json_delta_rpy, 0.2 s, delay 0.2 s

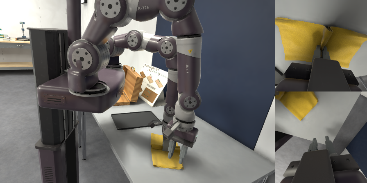R 378 -221 156, -1 1 -100, 87 -50 -1, 29. L 385 13 14, 0 -1 -100, -1 -100 1, 10. Base. Camera 225 -722 562, -1 94 -34, 99 4 9

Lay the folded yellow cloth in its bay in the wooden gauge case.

{"right": {"position": {"x": 0.3, "y": -0.1, "z": -0.1}}, "left": {"position": {"x": 0.2, "y": 0.2, "z": 6.4}, "grip": 0.03}}
